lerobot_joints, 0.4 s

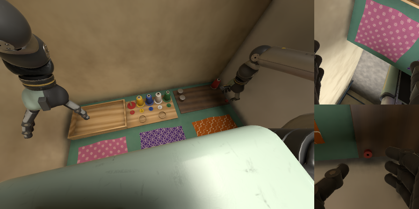R joints 107 80 -127 97 -74 -12 107, 420 -582 907, 1 -22 -98, 100 0 1, 53, tips 0 -36 145, 23 35 146, 0 35 147, -23 34 146. L joints 152 33 -138 135 -76 47 -87, 314 287 1148, -31 29 -91, 25 -89 -37, 126, tips 0 76 145, 23 -74 147, 0 -74 147, -23 -74 147. Torso joints 781. Base. Head -12 60. Camera 117 -15 1493, 49 -10 -87, -21 -98 0
{"right_j1.pos": 107.5, "right_j2.pos": 79.8, "right_j3.pos": -126.6, "right_j4.pos": 97.2, "right_j5.pos": -73.6, "right_j6.pos": -11.5, "right_j7.pos": 106.7, "right_grip.pos": 42, "right_thumb_x.pos": 0.0, "right_thumb_y.pos": -35.7, "right_thumb_z.pos": 145.0, "right_index_x.pos": 23.0, "right_index_y.pos": 34.7, "right_index_z.pos": 146.2, "right_middle_x.pos": 0.0, "right_middle_y.pos": 34.8, "right_middle_z.pos": 146.9, "right_ring_x.pos": -23.0, "right_ring_y.pos": 34.5, "right_ring_z.pos": 146.2, "left_j1.pos": 152.0, "left_j2.pos": 32.9, "left_j3.pos": -137.8, "left_j4.pos": 134.6, "left_j5.pos": -76.3, "left_j6.pos": 46.6, "left_j7.pos": -87.4, "left_grip.pos": 100, "left_thumb_x.pos": 0.0, "left_thumb_y.pos": 75.7, "left_thumb_z.pos": 144.9, "left_index_x.pos": 23.0, "left_index_y.pos": -74.0, "left_index_z.pos": 146.6, "left_middle_x.pos": 0.0, "left_middle_y.pos": -74.0, "left_middle_z.pos": 146.6, "left_ring_x.pos": -23.0, "left_ring_y.pos": -74.0, "left_ring_z.pos": 146.6, "t1.pos": 781.2, "forward.pos": 0.0, "left.pos": 0.0, "turn_left.pos": 0.0, "pan.pos": -12.0, "tilt.pos": 59.9}

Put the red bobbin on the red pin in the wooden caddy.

{"right_j1.pos": 106.7, "right_j2.pos": 80.3, "right_j3.pos": -126.6, "right_j4.pos": 95.2, "right_j5.pos": -72.5, "right_j6.pos": -12.4, "right_j7.pos": 104.6, "right_grip.pos": 42, "right_thumb_x.pos": 0.0, "right_thumb_y.pos": -35.7, "right_thumb_z.pos": 145.0, "right_index_x.pos": 23.0, "right_index_y.pos": 34.7, "right_index_z.pos": 146.2, "right_middle_x.pos": 0.0, "right_middle_y.pos": 34.4, "right_middle_z.pos": 146.8, "right_ring_x.pos": -23.0, "right_ring_y.pos": 35.3, "right_ring_z.pos": 146.0, "left_j1.pos": 152.0, "left_j2.pos": 32.9, "left_j3.pos": -137.8, "left_j4.pos": 134.6, "left_j5.pos": -76.3, "left_j6.pos": 46.6, "left_j7.pos": -87.4, "left_grip.pos": 100, "left_thumb_x.pos": 0.0, "left_thumb_y.pos": 75.7, "left_thumb_z.pos": 144.9, "left_index_x.pos": 23.0, "left_index_y.pos": -74.0, "left_index_z.pos": 146.6, "left_middle_x.pos": 0.0, "left_middle_y.pos": -74.0, "left_middle_z.pos": 146.6, "left_ring_x.pos": -23.0, "left_ring_y.pos": -74.0, "left_ring_z.pos": 146.6, "t1.pos": 781.2, "forward.pos": 0.0, "left.pos": 0.0, "turn_left.pos": 0.0, "pan.pos": -11.9, "tilt.pos": 59.9}
